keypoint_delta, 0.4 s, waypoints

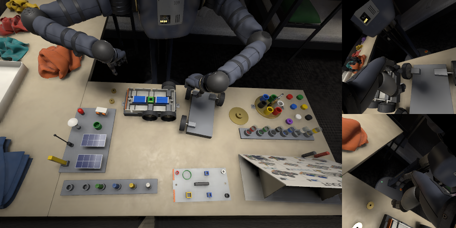R -227 611 559, 0 100 0, -1 0 100, 43, tips 15 18 124, 24 76 125, 7 76 125, -10 40 66, -21 39 59. L 152 618 443, -2 100 -1, 40 0 -91, 33, tips 14 -23 124, 23 -71 126, 6 -70 125, -10 -41 66, -22 -39 59. Base. Camera 744, 6 89 46, 100 -6 0

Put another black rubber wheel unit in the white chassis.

R500499500500501495500501504t500500500m500499500l500500500 L589510520479500497532500506t500500500i500500500m500500500r500500499l500500500 B500500500
